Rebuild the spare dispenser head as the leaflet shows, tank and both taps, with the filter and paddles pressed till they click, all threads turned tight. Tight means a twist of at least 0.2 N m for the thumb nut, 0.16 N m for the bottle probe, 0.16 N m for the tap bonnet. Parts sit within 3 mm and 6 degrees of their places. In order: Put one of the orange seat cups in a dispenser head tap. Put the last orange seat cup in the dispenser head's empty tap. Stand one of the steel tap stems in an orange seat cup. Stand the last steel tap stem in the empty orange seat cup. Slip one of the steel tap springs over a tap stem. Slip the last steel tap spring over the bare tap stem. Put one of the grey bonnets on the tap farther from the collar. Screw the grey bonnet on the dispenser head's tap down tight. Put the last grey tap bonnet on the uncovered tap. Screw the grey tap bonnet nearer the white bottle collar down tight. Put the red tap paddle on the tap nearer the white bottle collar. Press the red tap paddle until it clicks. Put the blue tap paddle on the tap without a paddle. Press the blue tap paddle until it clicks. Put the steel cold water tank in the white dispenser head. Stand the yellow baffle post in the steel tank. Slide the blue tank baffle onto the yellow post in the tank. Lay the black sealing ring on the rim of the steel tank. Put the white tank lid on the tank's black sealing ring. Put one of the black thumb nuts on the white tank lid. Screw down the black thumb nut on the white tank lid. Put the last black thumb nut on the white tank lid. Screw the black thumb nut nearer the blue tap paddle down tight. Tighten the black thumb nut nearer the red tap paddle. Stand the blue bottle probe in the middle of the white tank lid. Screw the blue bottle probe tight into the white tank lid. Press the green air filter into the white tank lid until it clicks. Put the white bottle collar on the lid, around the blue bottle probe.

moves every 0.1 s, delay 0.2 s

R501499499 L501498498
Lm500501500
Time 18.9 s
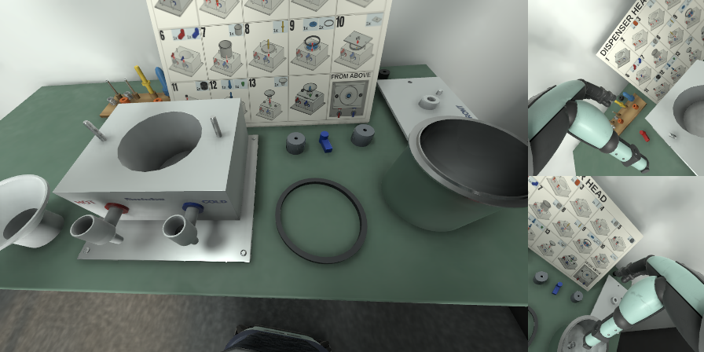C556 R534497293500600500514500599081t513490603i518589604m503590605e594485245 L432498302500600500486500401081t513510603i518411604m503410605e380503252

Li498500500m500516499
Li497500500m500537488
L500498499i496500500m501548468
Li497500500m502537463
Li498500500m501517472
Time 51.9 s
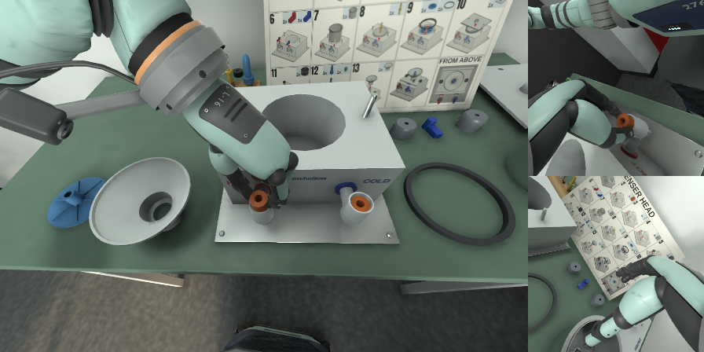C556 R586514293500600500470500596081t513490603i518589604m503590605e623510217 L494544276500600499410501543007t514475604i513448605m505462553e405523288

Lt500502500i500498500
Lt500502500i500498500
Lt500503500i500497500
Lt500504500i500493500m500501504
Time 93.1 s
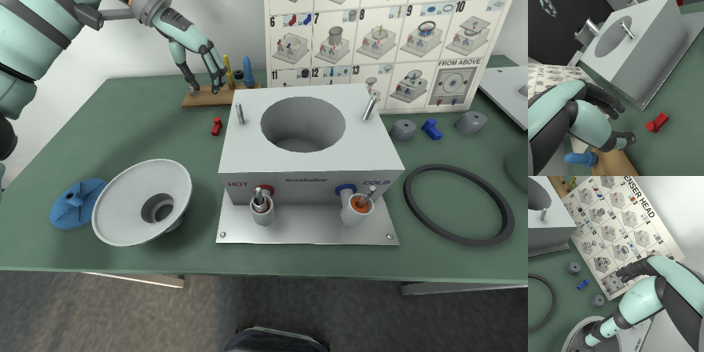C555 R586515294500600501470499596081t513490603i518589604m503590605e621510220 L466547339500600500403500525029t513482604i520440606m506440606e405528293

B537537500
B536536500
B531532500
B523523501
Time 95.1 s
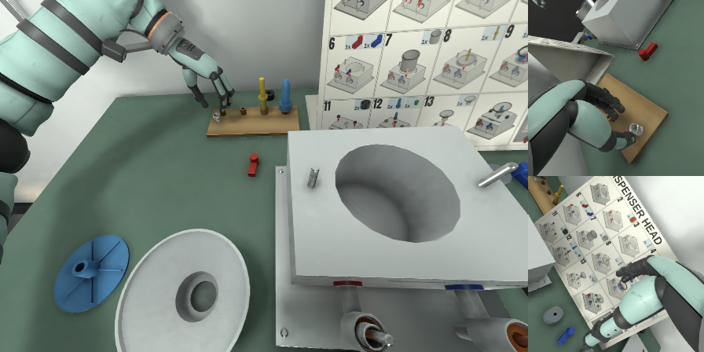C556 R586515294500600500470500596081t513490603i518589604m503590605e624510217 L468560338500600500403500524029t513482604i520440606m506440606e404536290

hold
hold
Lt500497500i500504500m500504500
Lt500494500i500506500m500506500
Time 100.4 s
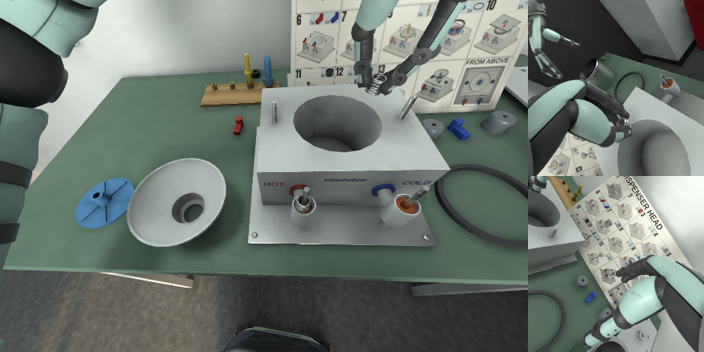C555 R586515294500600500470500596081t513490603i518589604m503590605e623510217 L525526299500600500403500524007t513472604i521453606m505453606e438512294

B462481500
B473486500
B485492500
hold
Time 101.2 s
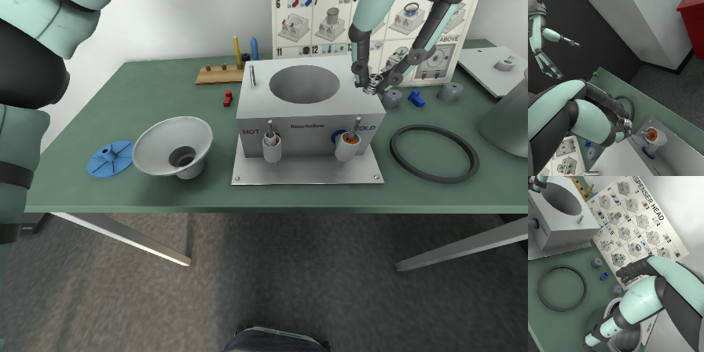C556 R586515294500600500470500596081t513490603i518589604m503590605e623510217 L525526299500600499403500524007t513472604i521453606m505453606e439512293

hold
hold
hold
hold
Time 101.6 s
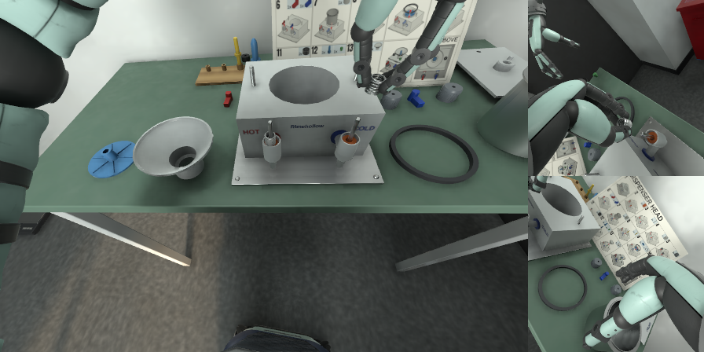C555 R586515294500600500470500596081t513490603i518589604m503590605e623510217 L525526299500600500403500524007t513472604i521453606m505453606e438512294

hold
L499506499
L498514499
L498516499
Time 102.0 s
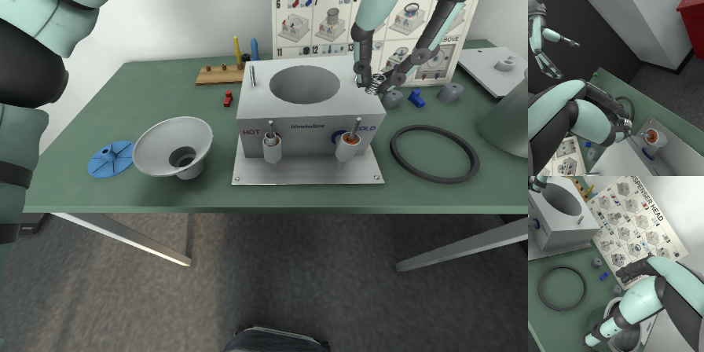C555 R586515294500600500470500596081t513490603i518589604m503590605e623510217 L525527299500600500403500524007t513472604i521453606m505453606e438513294

L498513499
L499507499
hold
hold
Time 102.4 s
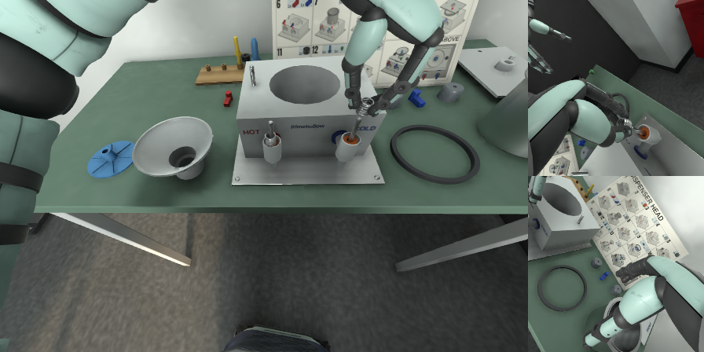C556 R586515294500600500470500596081t513490603i518589604m503590605e623510217 L525533299500600500403500524007t513472604i521453606m505453606e437516295

hold
L499501500498500499500
L499503500497500499500
L499503500498500499500
L499503499
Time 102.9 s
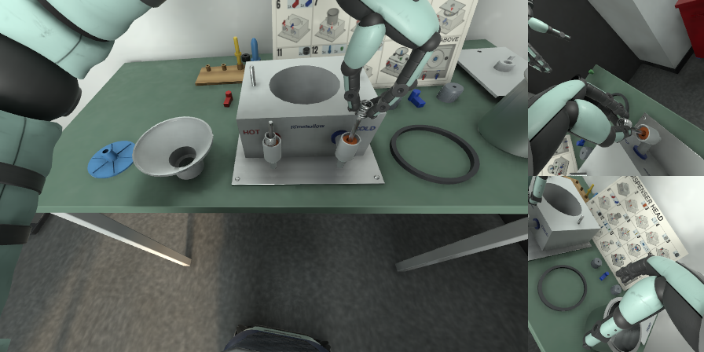C555 R586515294500600500470500596081t513490603i518589604m503590605e623510217 L525534299501600498403501524007t513472604i521453606m505453606e437518296

L499505499
L498508499
L498513499
L499516499
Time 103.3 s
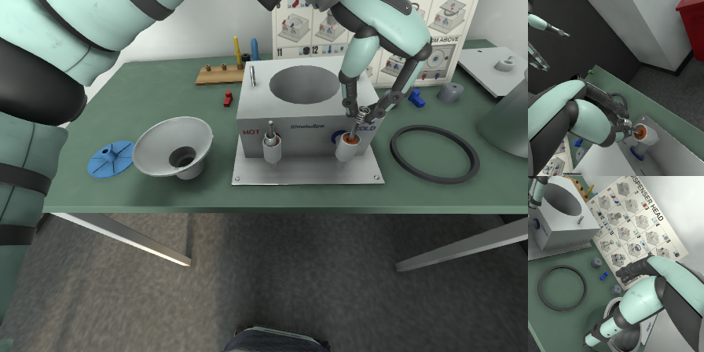C556 R586515294500600500470500596081t513490603i518589604m503590605e623510217 L525537299501600497403502524007t513472604i521453606m505453606e436520296

L499514499
L499509499
L499503499
hold
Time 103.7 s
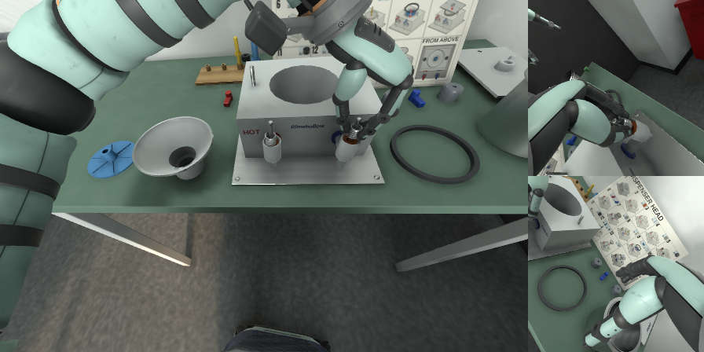C556 R586515294500600500470500596081t513490603i518589604m503590605e623510217 L525543299501600497403502524007t513472604i521453606m505453606e435524297

L499499499
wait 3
Ri501500500m501500500
Ri502500500
Rm502500500
hold
hold
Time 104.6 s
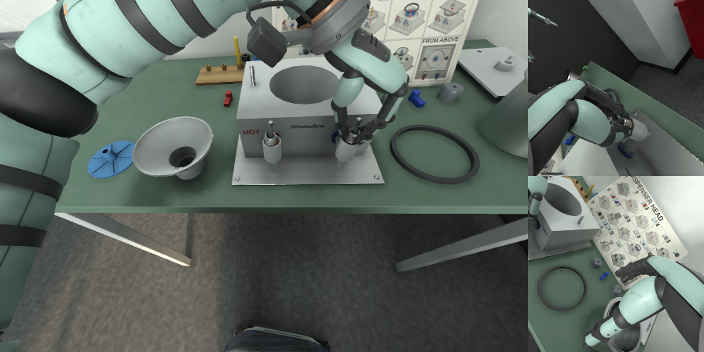C556 R586515294500600500470500596081t513490603i520589604m505590605e623510217 L525544299501600497403502524007t513472604i521453606m505453606e435524297

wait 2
Lt501493498i498505498m500504497
Lt500498499i499502499m500501499
Lt500501500i500499500m500499500
Lt500501500m500498501
Lt500501500i500498500m500498500
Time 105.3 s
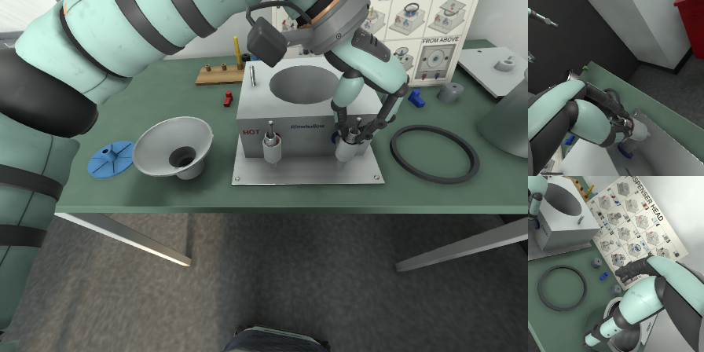C556 R586515294500600500470500596081t513490603i520589604m506590605e623510217 L525544299501600497403502524008t512474604i520453605m505453605e435524297

Lt500502500i500497500m500497500
Lt500506500i500492500m500493500
Lt500507500i500490500m500491500
Lt500504500i500493500
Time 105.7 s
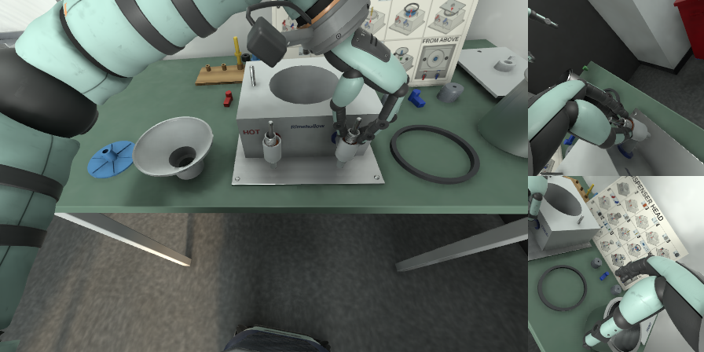C556 R586515294500600500470500596081t513490603i520589604m506590605e623510217 L525544299501600497403502524015t512476604i521449606m505449606e435524297

Lt500501500
hold
hold
R499498501t500502501i500494501m500497500 L499497499
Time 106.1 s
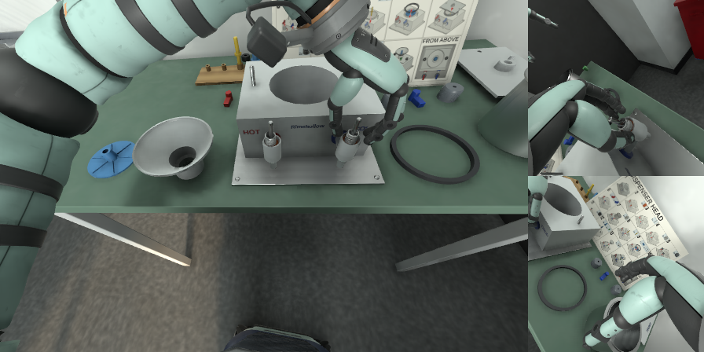C556 R586515294500600500470500596081t513490603i520589604m506590605e623510217 L525544299501600497403502524026t512480604i521442606m505442606e435524297

R501499509t500508501i500489501m500492500 L499488499
R503500519500499500500t500512501i500486501m500488500 L498478499
R505503531500498500500t500512501i500488500m500488500 L497468499500498500500
R506505539501496500500i500496500m500488500 L494463500500495500500
R507509544501496500500t500506499i500496500m500495500 L487467501500490500500
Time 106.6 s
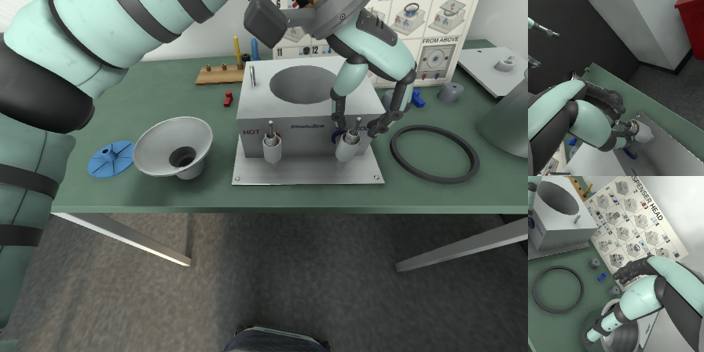C556 R587516300500600500469500595069t513497604i520577606m505580605e622509223 L525538299501600497403502524026t512480604i521442606m505442606e436519296

R508513546501496499500t500503498m500495500 L480474502500485500500
R508516546501496499500t500498500 L472479503501482500500
R508520545501497500500t500512500i500491500m500490499 L467481504501482500500
R507524543501497500500t500501500i501500500m500499500e483508535 L462483505500482500500
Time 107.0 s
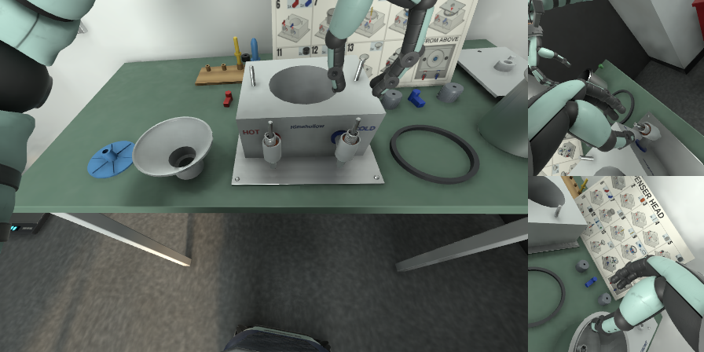C556 R591521320500600499463501593053t513506605i520571606m505572605e616509238 L519525300502600497400502506026t512480604i521442606m505442606e427510292

R507528541501496499500t500513499i500496500m500495499 L457486506500482501500e463490484
R507532537502496499500t500497499i500504499m500504500 L453488506500483501500e461492481
R506536531502497499500i500502500 L451489507500483501500
R504538522501497499500i500503500 L449491507500483501500
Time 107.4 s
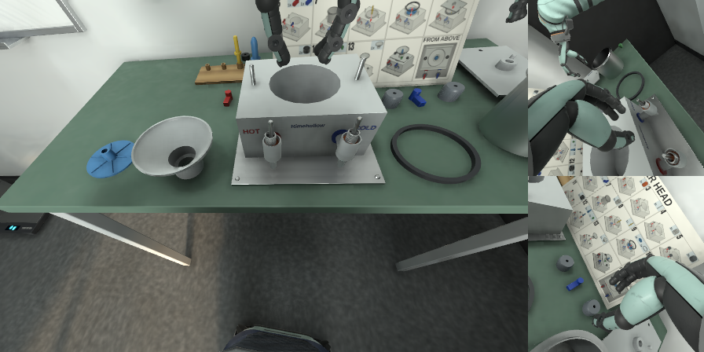C556 R594532339499600499457501590042t513513605i520568606m505567605e609513251 L501518303502600499402502478026t512480604i521442606m505442606e410505284

R502538514501497499500 L449493507500483501500
R501530508t500499500 L449494507500484501500
R501521503501499500500 L449495507500484501500
R500511500 L449496508500484501500
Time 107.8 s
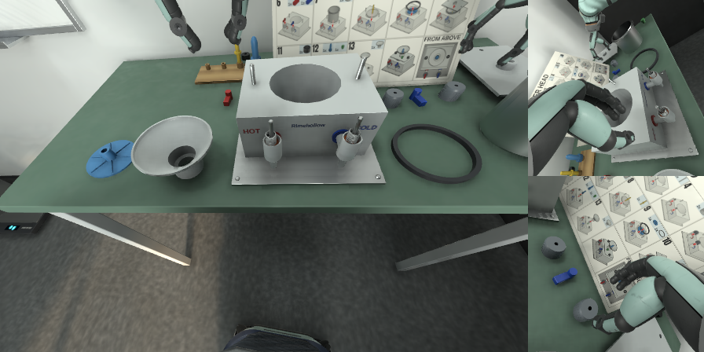C556 R596549348500600499453500588050t513508604i520570605m505570605e607521257 L479515306502600499412502453026t512480604i521442606m505441606e394506273

L448497508500484502500
L448498508500483502500
R499498498 L450498508500483502500
L453498507500484502500
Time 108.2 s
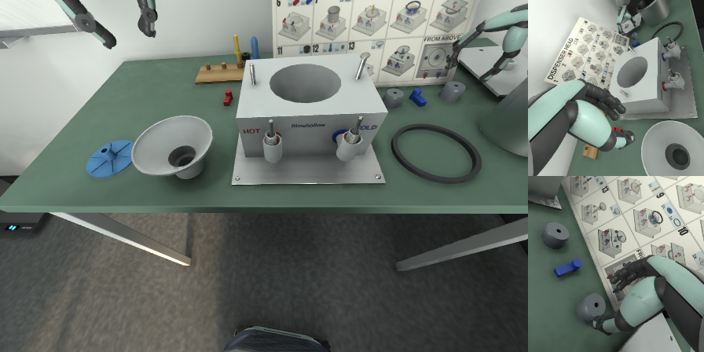C556 R597554349500600500453500588050t513508604i520570605m505570605e608523257 L456514310502600500426501433026t512480604i521442606m505441606e382508262

L458499507500485501500
L467499505500489501500
L476499503500495501500
L488498502500498501500
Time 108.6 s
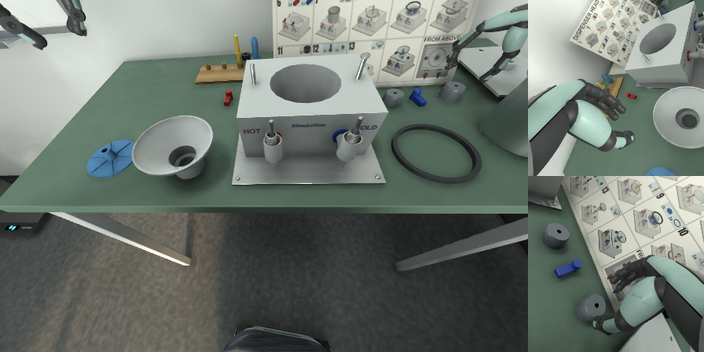C556 R597554349500600500453500588050t513508604i520570605m505570605e608523257 L435514313501600500445500417026t512480604i521442606m505441606e376511253

L497498500
hold
hold
hold
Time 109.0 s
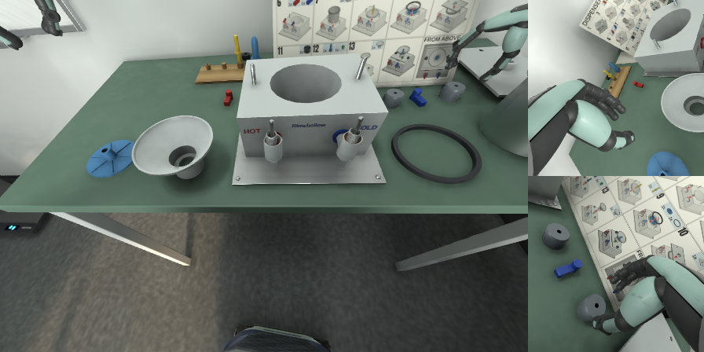C556 R597554349500600500453500588050t513508604i520570605m505570605e608523257 L432514314500600500446500416026t512480604i521442606m505441606e376512252

hold
L501498499
hold
hold
hold
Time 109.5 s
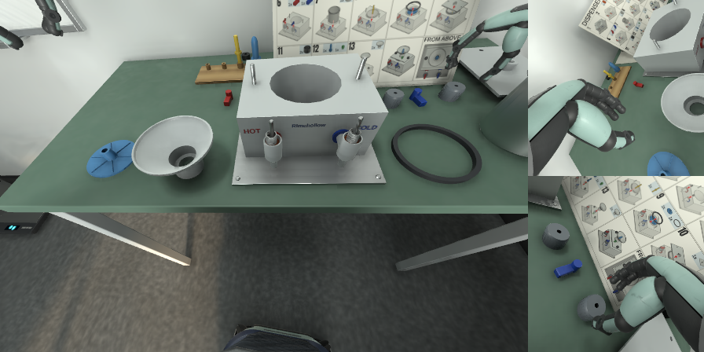C556 R597554349500600500453500588050t513508604i520570605m505570605e608523257 L432514314500600500446500416026t512480604i521442606m505442606e376511253

R500510499
R500521499
R500521499
R500516499e499506502
R500508498 L500498498
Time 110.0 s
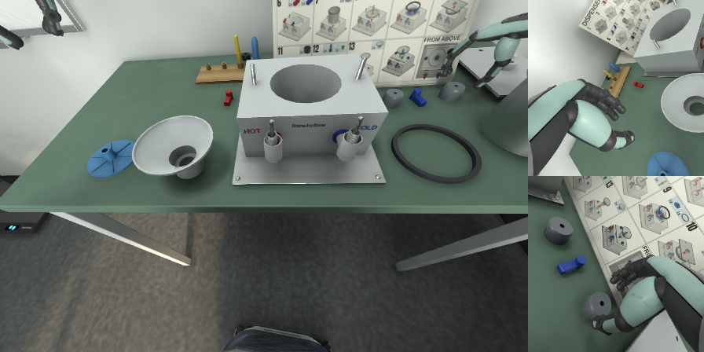C556 R597561349500600500453500588050t513508604i520570605m505570605e609526257 L432514314500600500446500416026t512480604i521442606m505441606e376511252

hold
hold
Rt500504500i500497500m500498500
Rt500506500i500495500m500495500
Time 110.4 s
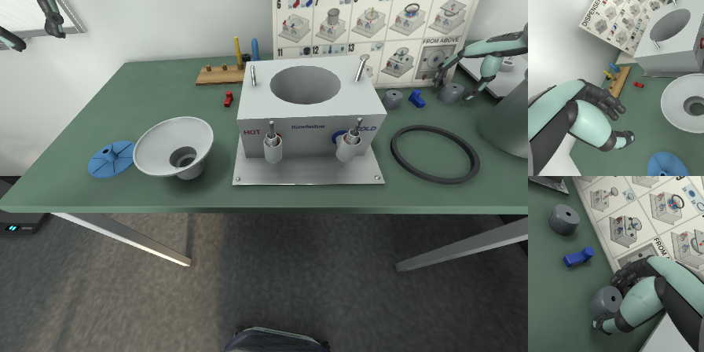C556 R597564349500600500453500588050t513508604i520570605m505570605e610527257 L433515314500600500446500416026t512480604i521442606m505441606e376512253

hold
Rt500505500i500495500m500495500
Rt500504500i500495500m500496500
Rt500504500i500495500m500496500
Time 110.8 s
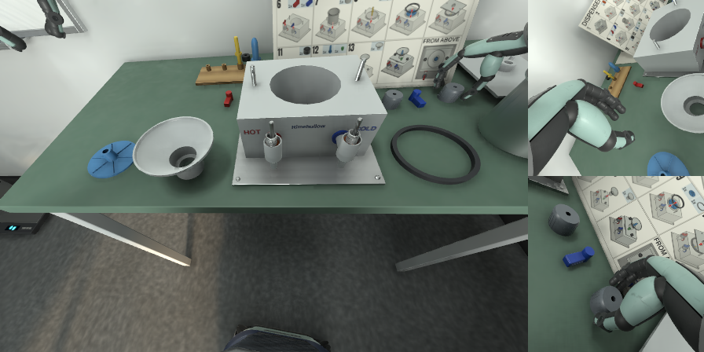C556 R597564349500600500453500588041t513513604i520566605m505566605e610527257 L433515314500600500446500416026t512480604i521442606m505441606e376512252

Rt500504500i500495500m500496500
Rt500504500i500495500m500496500
Rt500499500i500494500m500496500
Rt500502500i500498500m500499500
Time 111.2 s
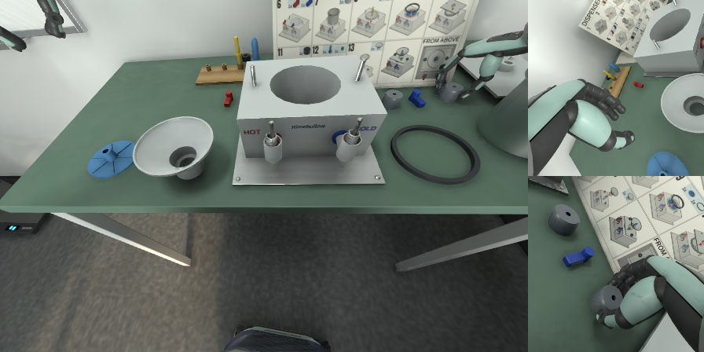C556 R597564349500600500453500588032t513516604i520561606m505562605e610527257 L433515314500600500446500416026t512480604i521442606m505441606e376512252

Rt501508499i500497499m500498499
Rt501515497i499496498m500497498
Rt501515497m500496499
Rt501515497i499492499m500494499
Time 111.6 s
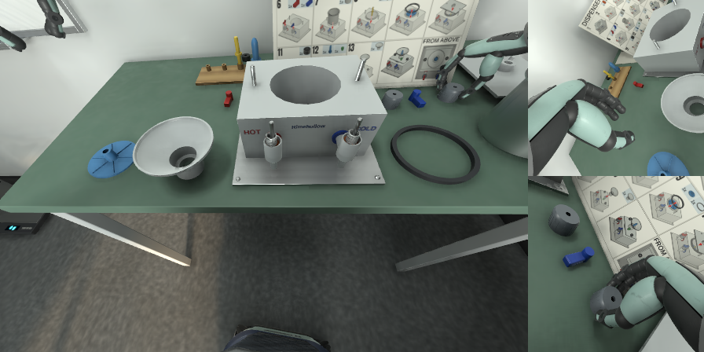C556 R597564349500600500453500588030t513517604i520559605m505560605e610527257 L433515314500600500446500416026t512480604i521442606m505441606e376512253

Rt501513497
Ri499491498m500493498
hold
hold
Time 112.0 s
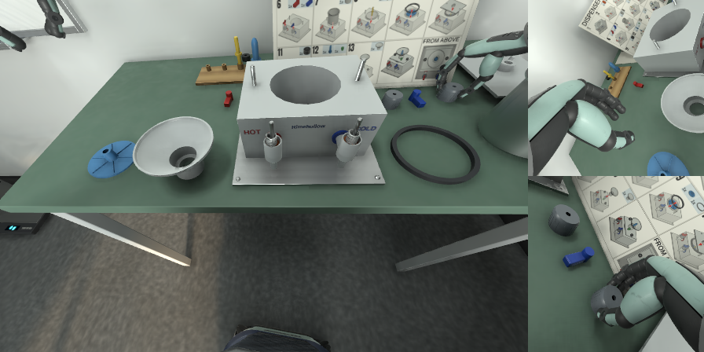C556 R597564349500600500453500588029t513518604i520559606m506561605e610527257 L433515314500600500446500416026t512480604i521442606m505441606e376512253

R500490499
R500480499
R499471498
R499465498
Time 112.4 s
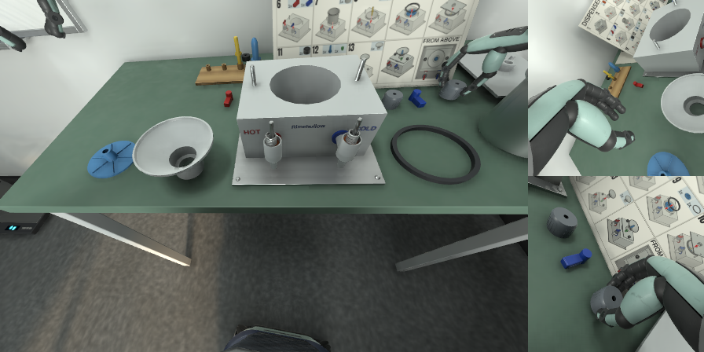C556 R597559349500600500453500588029t513518604i520558605m506560605e609525257 L432515314500600500446500416026t512480604i521442606m505441606e376512252

R499460498
R499457499
R500459499
R500465498
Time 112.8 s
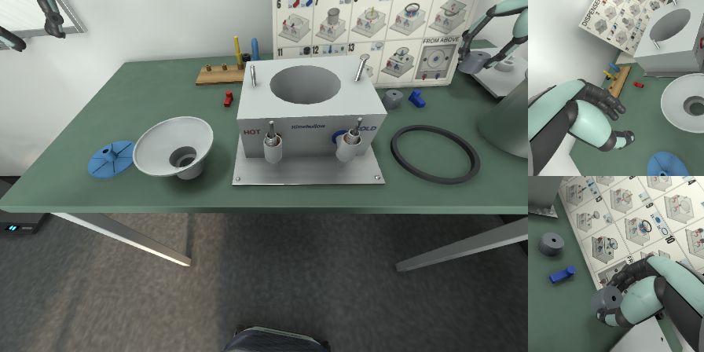C556 R597544350500600500453500588029t513518604i520558605m506560605e605519260 L433515314500600500446500416026t512480604i521442606m505441606e376512252

R499473498
R499481498
R500490498
R500496498
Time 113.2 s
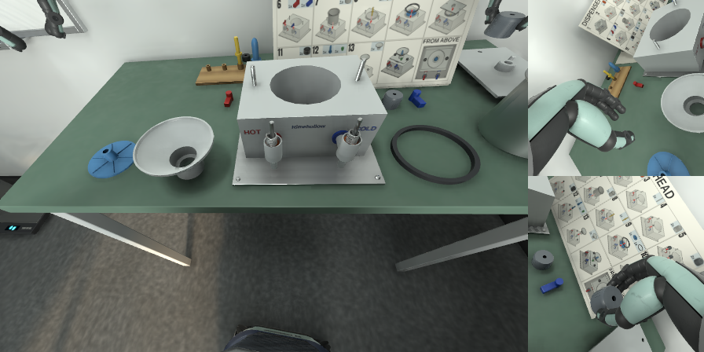C556 R597532350500600500453500588029t513518604i520558605m506560605e599513263 L433515314500600500446500416026t512480604i521442606m505441606e376512253

hold
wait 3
R499499497
hold
R500499497
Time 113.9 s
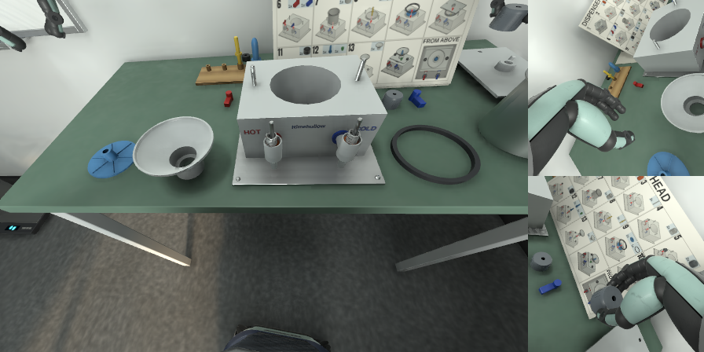C556 R597531350500600500453500588029t513518604i520558605m506560605e598513263 L433515314500600500446500416026t512480604i521442606m505441606e376512252

hold
hold
hold
R499496496
R498491491500501501500
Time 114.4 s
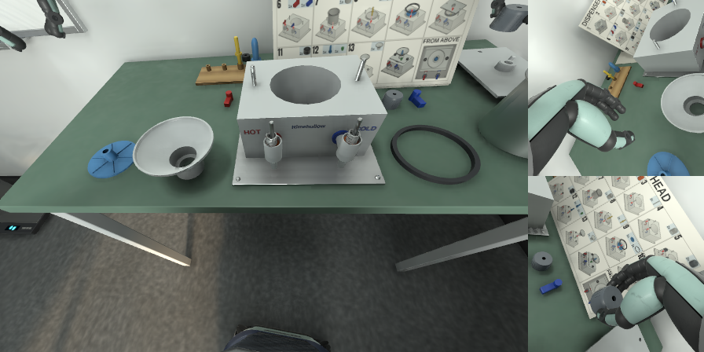C556 R597531349500600500453500588029t513518604i520558605m506560605e599513263 L432515314500600500446500416026t512480604i521442606m505441606e376512252

R497483484
R495476475500501501500
R493472466500502502500t502514497i499493498e519488474
R492472458500503502500e522488468
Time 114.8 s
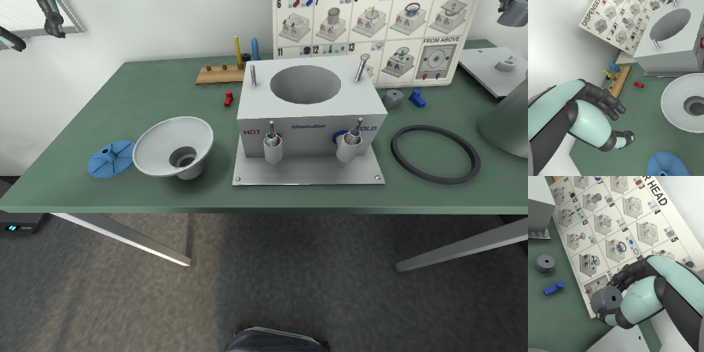C556 R596526345499600500454500589029t513518604i520558605m506560605e604511257 L432515314500600500446500416026t512480604i521442606m505441606e376512252

R491474450500504502500e524493465
R490479445499505501500
R490485442499505500500
R490492443499505500500
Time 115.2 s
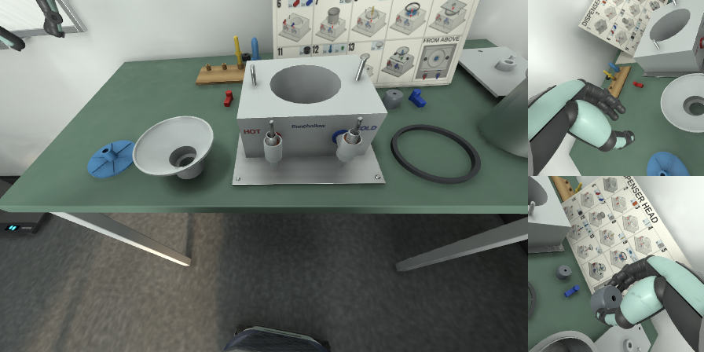C556 R592515326498600501459498591029t513518604i520559605m506560605e615507239 L432515314500600500446500416026t512480604i521442606m505441606e376512253

R490497447498505500500
R491502454498505499500
R493504463498504499500
R495503475499503500500
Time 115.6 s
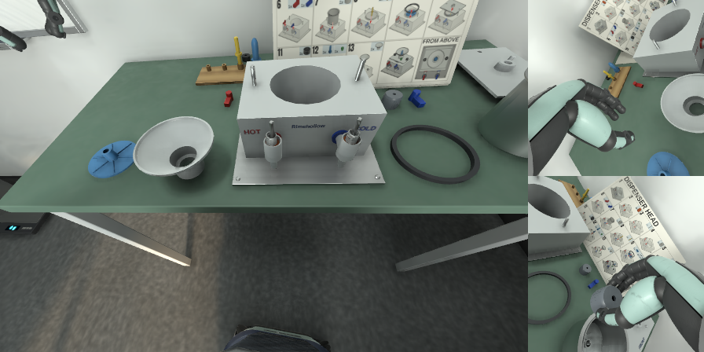C555 R588513302499600501467499594029t513518604i520559605m506560605e622509222 L433515314500600500446500416026t512480604i521442606m505441606e376512253

R497501487
hold
R499499498499500500500
hold
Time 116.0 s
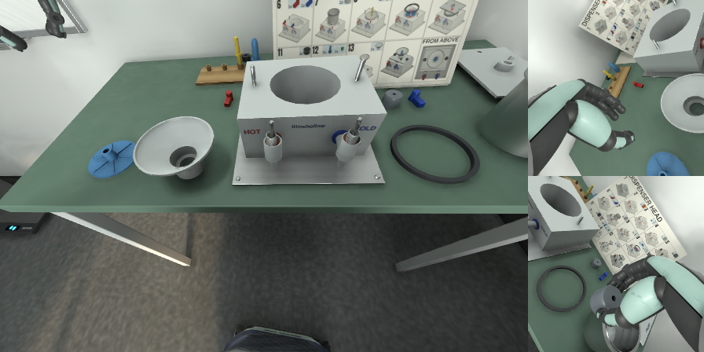C555 R586515293500600501470499595029t513518604i520559605m506560605e624511217 L433515315500600500446500416026t512480604i521442606m505441606e376512253

hold
R500498499
hold
R500498500
hold
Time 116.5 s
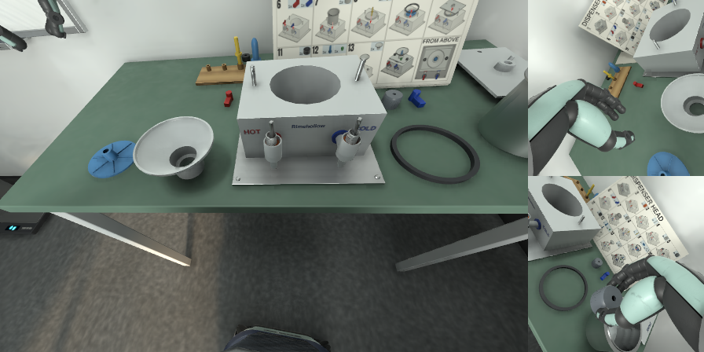C555 R586515293500600500470500595029t513518604i520559605m506560605e624511217 L433515315500600500446500416026t512480604i521442606m505441606e376512253

hold
R500498499
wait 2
R500492497e499496502 L500492497e501495501
R499482496501500500500e499487501 L500482495501500500500e501487499
R499474495e499480500 L499474495e501480499
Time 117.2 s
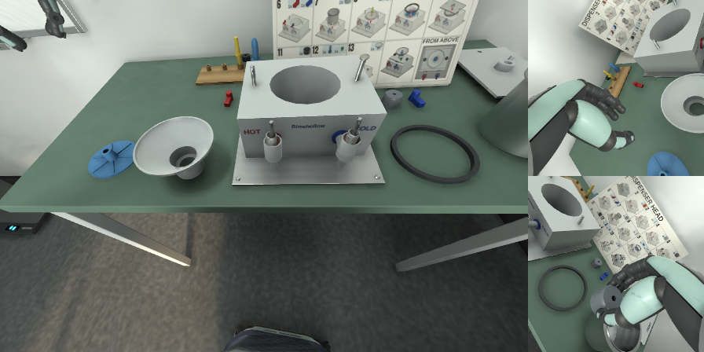C555 R586515294500600500470500595029t513518604i520559605m506560605e624510218 L433515315500600500446500416026t512480604i521442606m505441606e376511253

R499471495501500500500e498476501 L499471496501500500500e502477500
R500473498e497477503 L500473498e503477502
R501480501e498480503 L500480501e503479502
R500486503e498481502 L501486503e502481500
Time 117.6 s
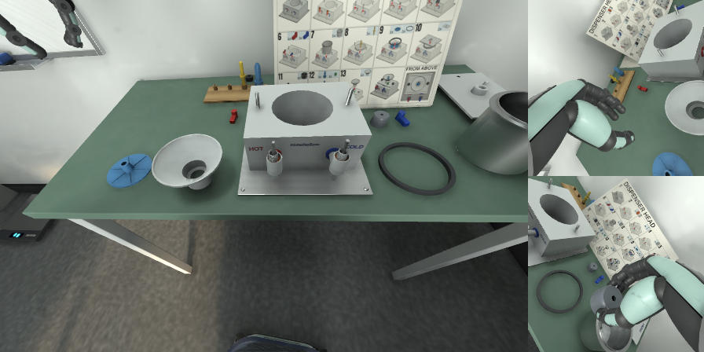C552 R587516299500600502471499596029t513518604i520559605m506560605e624514224 L434516321500600501446501416026t512480604i521442606m505442606e378514260

R500492504499500500500e499484501 L501492503499500500500e501484499
R501498502e499495504 L500498503e501494503
R500501500 L500500501
hold
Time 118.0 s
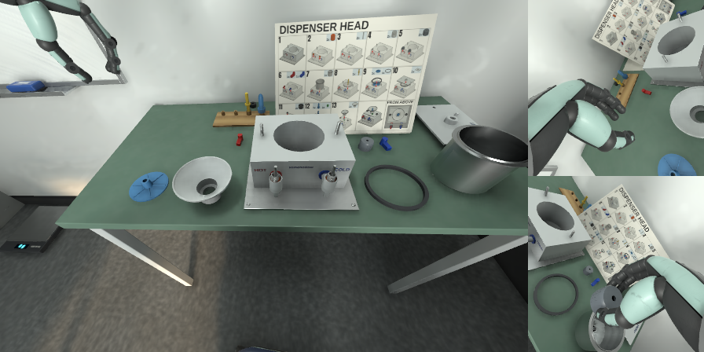C548 R589524307500600500471500596029t513518604i520559605m506560605e625520230 L435524329500600500445500416026t512480604i521442606m505441606e379521267

hold
R500496498
R499494497500499500500
R495489498500495500500
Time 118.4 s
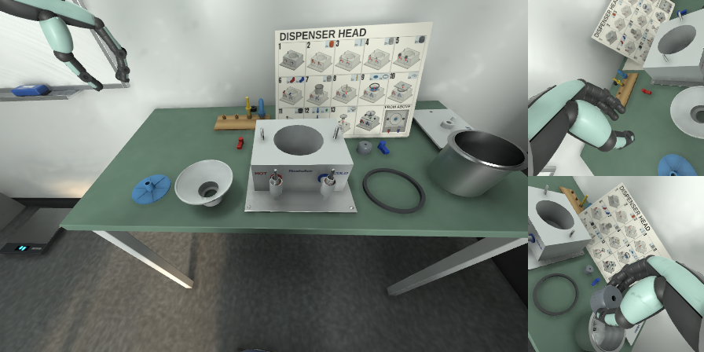C548 R589525307500600500471500596029t513518604i520559605m506560605e625521230 L435525330500600500445500416026t512480604i521442606m505441606e379521267

R491486500500490500500
R486489501500486500500
R481492501500483500500
R476496501500481500500
